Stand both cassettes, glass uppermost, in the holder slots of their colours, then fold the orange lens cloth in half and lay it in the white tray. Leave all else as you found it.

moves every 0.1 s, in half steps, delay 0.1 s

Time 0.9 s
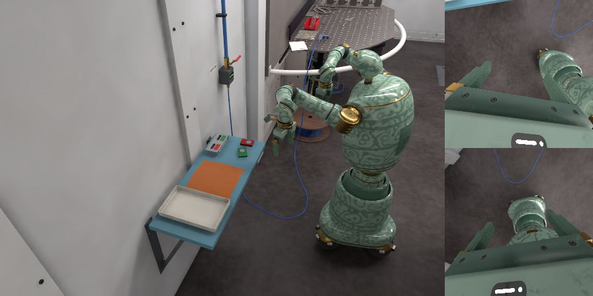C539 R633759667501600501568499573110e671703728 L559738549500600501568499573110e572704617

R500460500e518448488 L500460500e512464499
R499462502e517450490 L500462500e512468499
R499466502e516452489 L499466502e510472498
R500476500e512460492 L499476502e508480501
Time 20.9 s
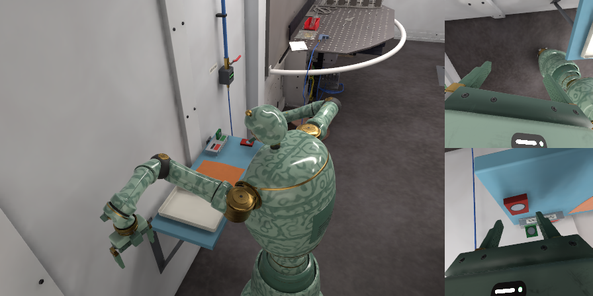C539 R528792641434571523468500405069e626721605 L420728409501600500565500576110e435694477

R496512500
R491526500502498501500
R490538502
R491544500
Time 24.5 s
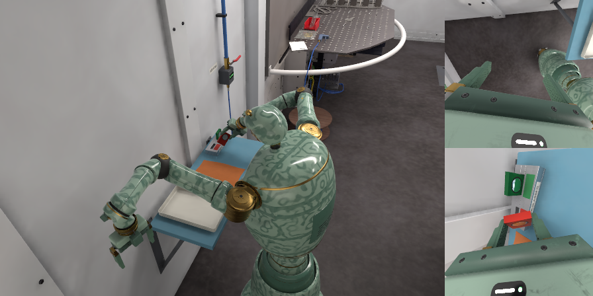C539 R489780631436573525577563513049e592711617 L420728409501600500565500576110e435694477

R453496488542456483500e449492502
R454496486540458485500e450490500
R459496489539458486500e457492499
R464496493539458486500e460496498
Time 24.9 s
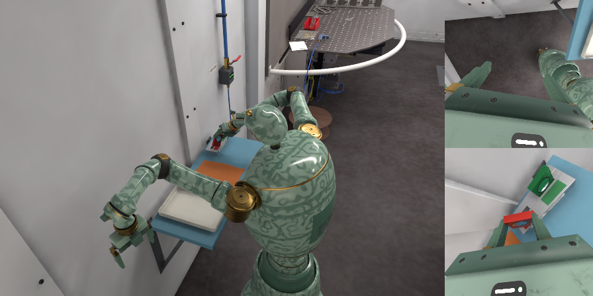C539 R479779629436572526572544554049e581709618 L420728409501600500565500576110e435694477

R471500496537460486500e469494497
R480504500534464487500e475498498
R488504503533466488500e487502499
R493506506532468488500e491512500
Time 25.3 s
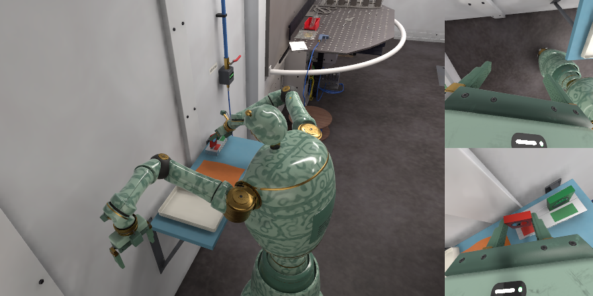C539 R473780629436572527555519581049e574708617 L420728409501600500565500576110e435694477

R496504505526472490500e497510501
R497502503518480493500
R499500502511490496500
R500498500504496500500
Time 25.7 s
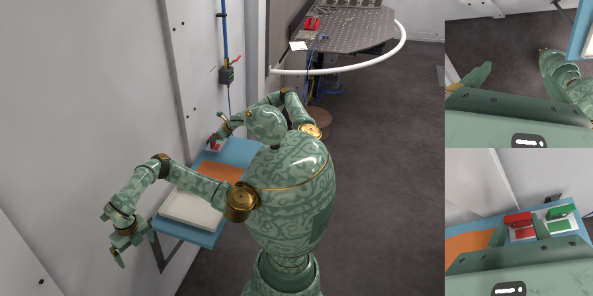C539 R472781630435571527540501592049e573709617 L420728409501600500565500576110e435694477

hold
R501500498500500500500
hold
hold
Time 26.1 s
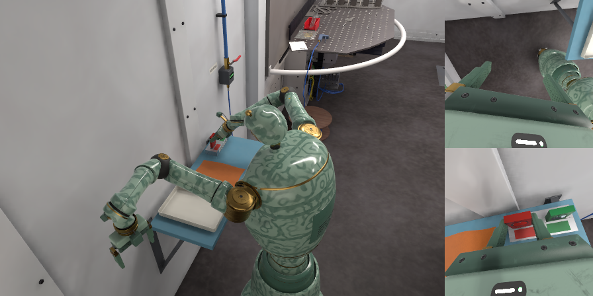C539 R472781630435571527539500592049e573709617 L420728409501600500565500576110e435694477

hold
R499498502
R496500505501500498500
R496504505502500496500
R496502505502500496500
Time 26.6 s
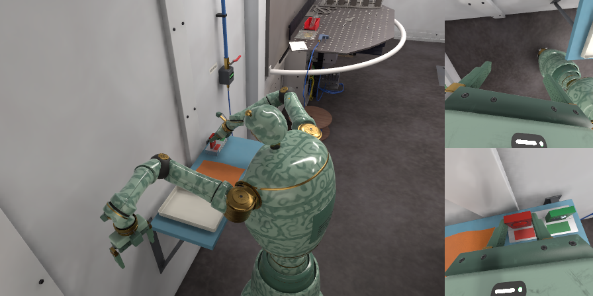C539 R472781630436572528539499592049e572709617 L420728409501600500565500576110e435694477

R498504504
R500506500
R503510499
R502510501
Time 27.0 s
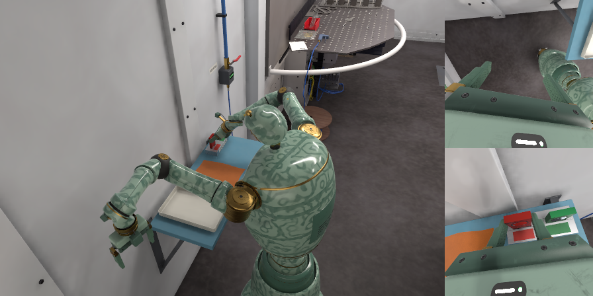C539 R471783631437572528539498592049e570709617 L420728409501600500565500576110e435694477

R502512501
R500510500
R501510498
R501510498
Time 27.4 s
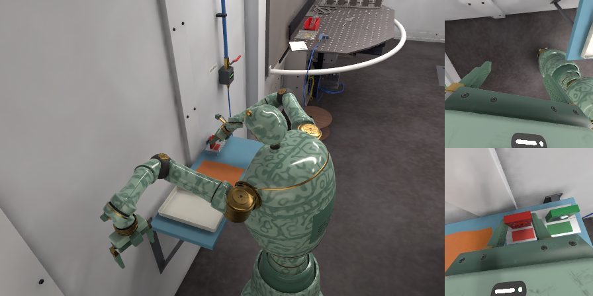C539 R471786631437572528539498592049e570711617 L420728409501600500565500576110e435694477

R500510500
R500508500
R501508498
R501510498
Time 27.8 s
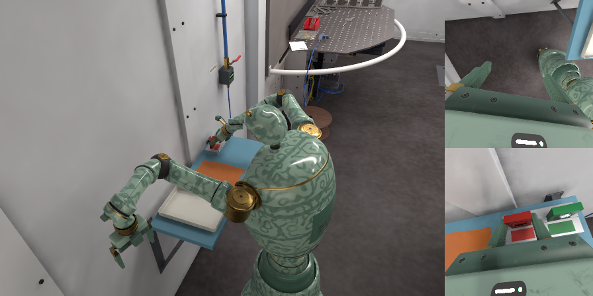C539 R471788631437572528539498592049e569713617 L420728409501600500565500576110e435694477

R502510501
R502508501
hold
R502504501501502498500
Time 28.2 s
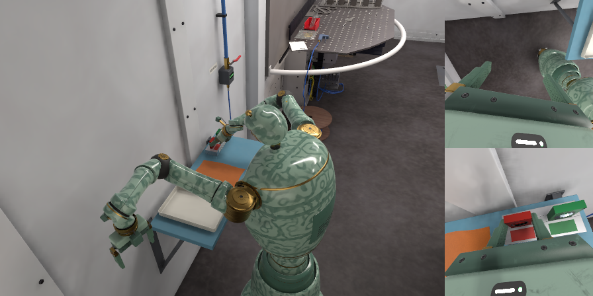C539 R471789631436572528539498592049e569714617 L420728409500600500565500576110e435694477

hold
hold
R500500500500500500500
hold
hold
hold
R500498500
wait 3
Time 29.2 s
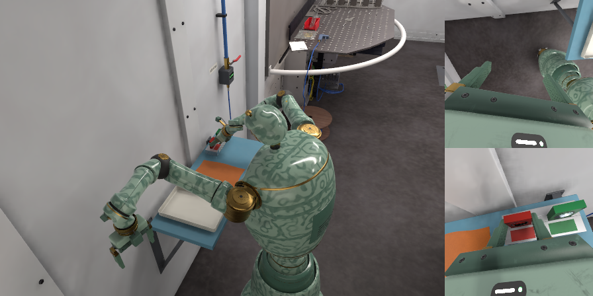C539 R471789631437572528539498592049e569714617 L420728409501600500565500576110e435694477

hold
R500500500500500500516
hold
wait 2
L508496497497498497497
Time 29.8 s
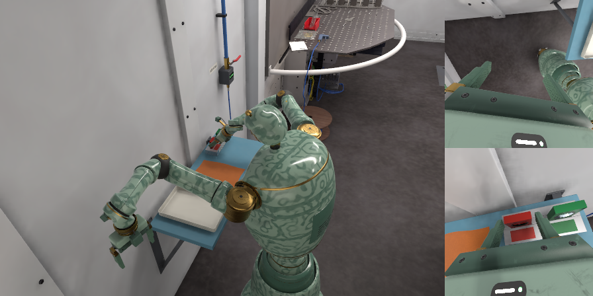C539 R471790631437572528539498592065e569714617 L420728409501600500565500576110e435694477

R503500499 L520486494489496491500
L538474488478490480485
L560458483466484468500
L578446477455480458488
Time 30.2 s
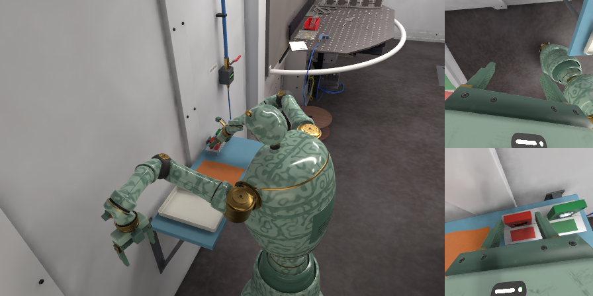C539 R471790631437572528539498592065e569714617 L424725408508599492562501578094e435696479

L587438475451478452500
L589432480449478452488
L585426489449478452500
L578420512450478454500
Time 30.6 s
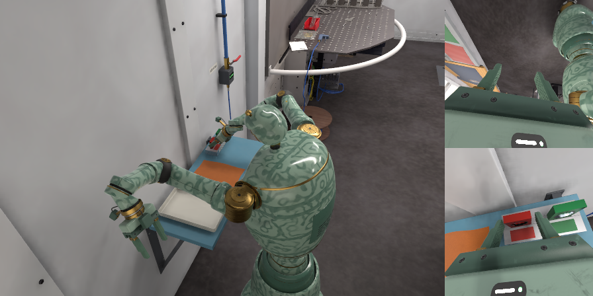C539 R471790631437572528539498592065e569714617 L441713404541584464552511585070e434706482

L567414540455476458500
L560410563458478462500
L551408577460478463500
L547408586461478463500
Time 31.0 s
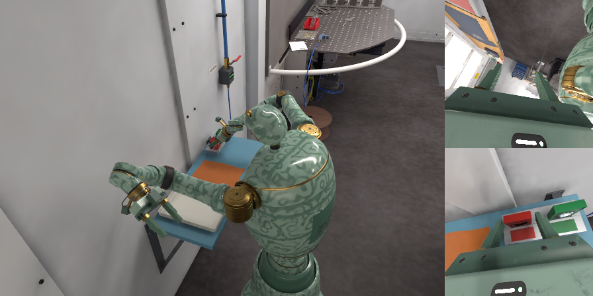C539 R471790631437572528539498592065e569714617 L456695411569552449543526586070e435718486

L546412590462478466500
L545422596465478470500
L544440604471478476500
L542458614476478481500e527536529
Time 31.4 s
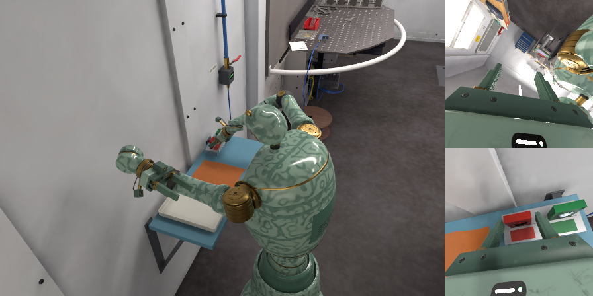C539 R471790631437572528539498592065e569714617 L466676433586517452538541583070e440729493

L541472621480480487500
L540478622481480489500
L540480624482478490500
L540482624484478491500
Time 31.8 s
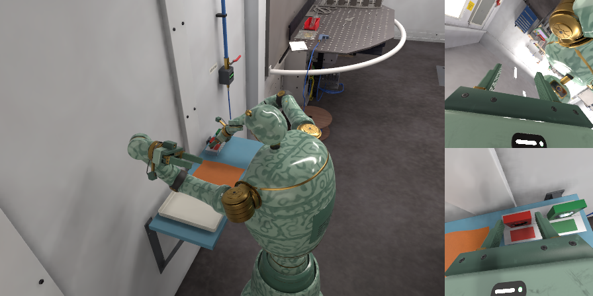C539 R471790631437572528539498592065e569714617 L474670455592504461532549581070e444734497

L540488622485478494500e523526517
L546502619488480497500
L551520614492482503500
L555536609496482509500
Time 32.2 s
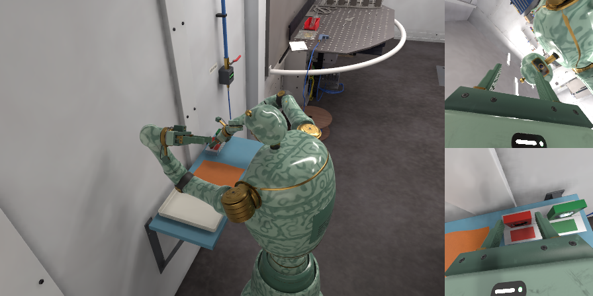C539 R471790631437572528539498592065e569714617 L482669481597496474523557579070e450740501

L557546605501484513500
L548542584501486512500e511520500
L526524544501492507500
hold
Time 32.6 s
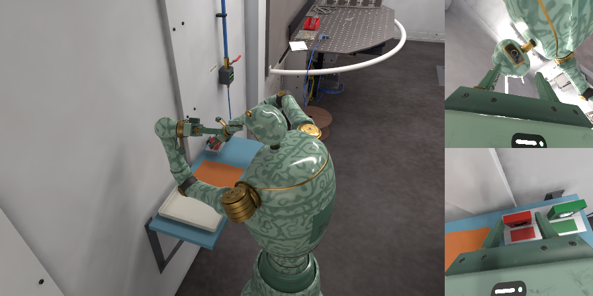C539 R471790631437572528539498592065e569714617 L493677502599503484511559580070e453746501

hold
hold
hold
hold
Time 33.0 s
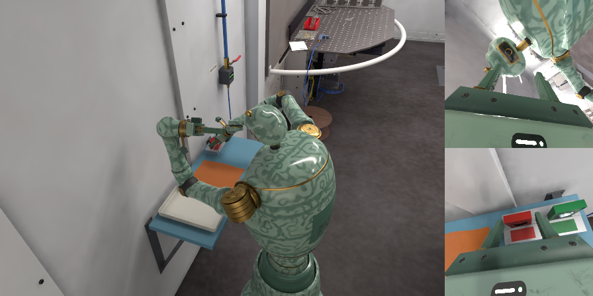C539 R471790631437572528539498592065e569714617 L494678504599504485509559581070e453746501

L503498497
hold
hold
hold
L523522543501494507500
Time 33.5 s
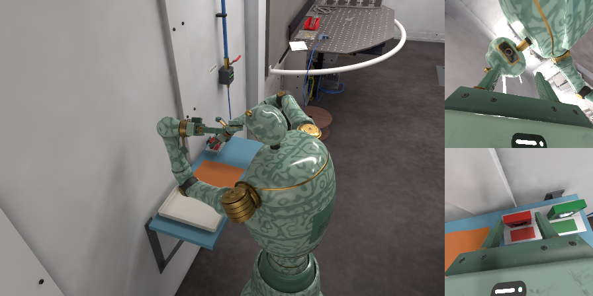C539 R471790631437572528539498592065e569714617 L494678504599504485509558581070e453746501

R501496498 L546546585501488513500
L556558601502488516500
R500498500 L556562597505490519500e507508503
L553574584509492524500e504504502
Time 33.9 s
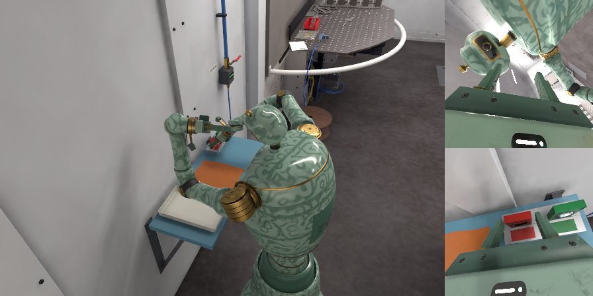C539 R471789631437572528539498592065e569714617 L502686518599512491501558581070e453748501

L550588574513496530500e496502494
L546602564517500536500e489498491
R501496498 L543610556520504539500e488492493
R505486498 L541614555522506540500
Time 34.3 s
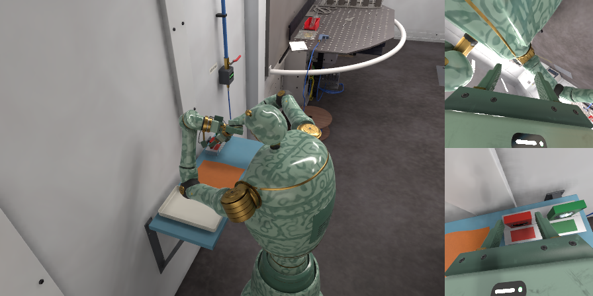C539 R471789631437572528539498592065e569714617 L513704534595532495488549586070e453748501

R509472495 L540614553522506540500
R510458487499500497500 L539614552521508542500
R507450475498500495503 L530612550521510542500
R495464452495500487500 L509612543522516545500e499472513
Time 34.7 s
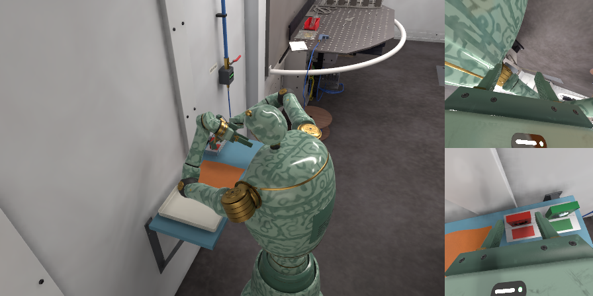C539 R473784630437573528539498592065e571710617 L521728545581558496482531593070e452746501

R483488429492500479503 L485614535522524549500e493462510
R469510412488500473500 L458612527522534555500e486448507
R462520403485500469500 L438610521523540558500e485442504
R460526397485500469500 L430606520520542559500e489446506
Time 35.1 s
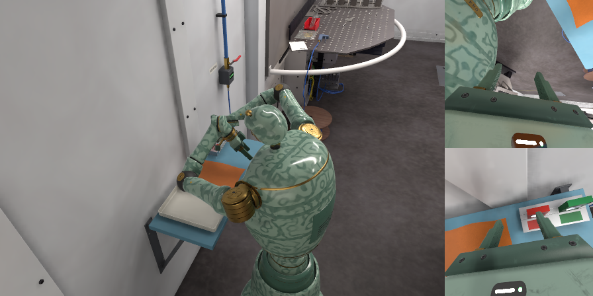C539 R469781617448582524539498592070e562703614 L519752553555583495492512599070e451738503

R460526397486500468500 L428604519520542559500e496456509
R461526400486500468500 L430602520518540558500e502468510
R461524400484500467500 L435598520517540556500e507480510
R468528408485500469500 L452588516516532544500
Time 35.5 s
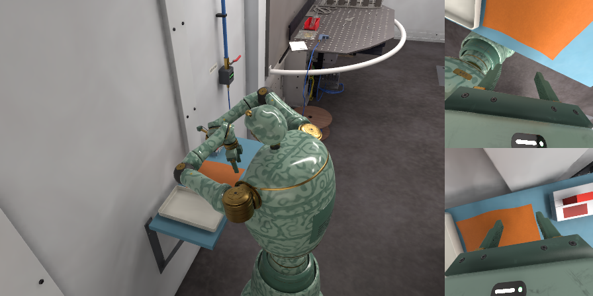C539 R461786596469594515539498592070e541702604 L503775557514599496521501598070e450729504

R471528422487498475500 L467578512511522529500
R480524445489498480500 L484556506506510516500
R490518467493500486500 L497534501
R497508486 L503516499
